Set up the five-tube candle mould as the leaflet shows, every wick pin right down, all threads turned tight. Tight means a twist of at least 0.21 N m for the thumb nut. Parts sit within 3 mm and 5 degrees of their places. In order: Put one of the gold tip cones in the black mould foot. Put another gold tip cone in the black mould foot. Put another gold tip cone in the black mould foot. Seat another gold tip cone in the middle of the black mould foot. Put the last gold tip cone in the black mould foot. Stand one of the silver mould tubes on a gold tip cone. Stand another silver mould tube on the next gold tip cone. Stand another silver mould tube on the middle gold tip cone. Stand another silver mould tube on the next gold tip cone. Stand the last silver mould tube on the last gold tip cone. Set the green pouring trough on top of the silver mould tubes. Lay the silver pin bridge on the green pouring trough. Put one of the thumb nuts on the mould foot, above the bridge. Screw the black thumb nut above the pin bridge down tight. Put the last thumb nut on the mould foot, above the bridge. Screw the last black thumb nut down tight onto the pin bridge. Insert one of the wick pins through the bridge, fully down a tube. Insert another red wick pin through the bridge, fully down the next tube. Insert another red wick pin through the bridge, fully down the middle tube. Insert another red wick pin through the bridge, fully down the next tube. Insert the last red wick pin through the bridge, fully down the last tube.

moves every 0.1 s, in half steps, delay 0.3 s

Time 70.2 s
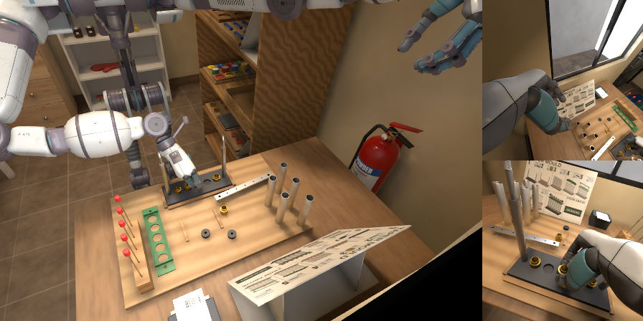C545 R465686407530595512541498409010t522538653i523581655m509555579e330623387 L594551383447585504479483596042t522473653i530411655m506411654e539545470

Rt500492501i500504500m500499504
Rt499491501i499504500m500499508
Rt499490501i499502500m500498509
Rt499491501m500500508
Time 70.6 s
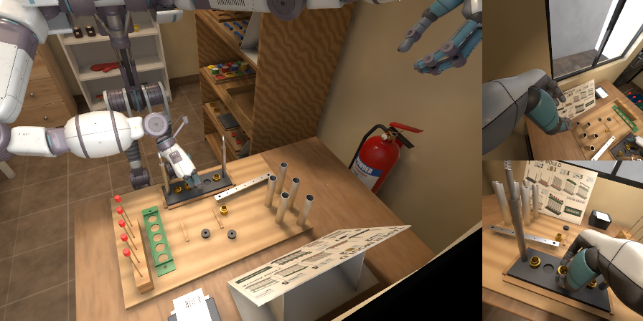C545 R465686407530595512541498409011t522537652i523583655m509555579e330623387 L594551383447585504479483596042t522473653i530411655m506411654e539545470

Rt499492501i500499500m500501506
Rt498492501m500500503
Rm500501503
hold
